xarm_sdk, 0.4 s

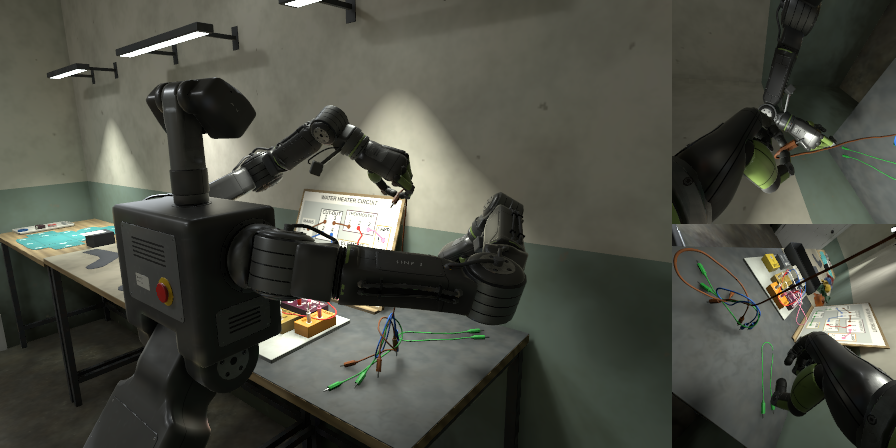R 536 -257 189, 26 4 -97, -18 98 0, 12, tips 17 28 107, 17 66 108, 6 44 74, -10 40 66, -21 39 59. L 430 -176 409, 64 -2 -77, 4 100 1, 0, tips 18 -34 106, 19 -55 109, 7 -45 63, -10 -43 56, -22 -42 51. Base. Camera -388 -733 564, 72 66 -21, 67 -74 -4
right.set_servo_cartesian([535.7, -256.7, 189.2, -179.8, 15.1, -169.7])
right.set_gripper_position(104)
right.move_thumb(17.5, 28.0, 106.6)
right.move_index(17.4, 65.9, 107.5)
right.move_middle(6.1, 43.8, 74.4)
right.move_ring(-9.6, 39.8, 66.2)
right.move_little(-21.2, 39.0, 59.3)
left.set_servo_cartesian([429.8, -175.6, 409.3, 179.4, 40.0, 177.4])
left.set_gripper_position(4)
left.move_thumb(17.6, -34.4, 106.1)
left.move_index(18.9, -54.6, 108.5)
left.move_middle(6.8, -45.1, 62.9)
left.move_ring(-10.3, -42.9, 56.2)
left.move_little(-21.8, -41.8, 51.2)
base.move(0.0, 0.0, 0.0)

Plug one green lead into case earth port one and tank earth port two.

right.set_servo_cartesian([535.6, -256.8, 189.3, -179.9, 15.1, -169.7])
right.set_gripper_position(107)
right.move_thumb(17.7, 27.6, 106.7)
right.move_index(17.2, 65.6, 107.4)
right.move_middle(6.0, 43.8, 74.3)
right.move_ring(-9.7, 39.7, 66.3)
right.move_little(-20.5, 38.9, 59.5)
left.set_servo_cartesian([431.0, -176.9, 494.8, 179.7, 47.9, 174.7])
left.set_gripper_position(0)
left.move_thumb(18.5, -44.5, 100.9)
left.move_index(21.7, -40.8, 99.2)
left.move_middle(6.8, -45.1, 62.8)
left.move_ring(-10.7, -43.3, 56.1)
left.move_little(-21.4, -41.7, 51.2)
base.move(0.1, 0.0, 0.0)
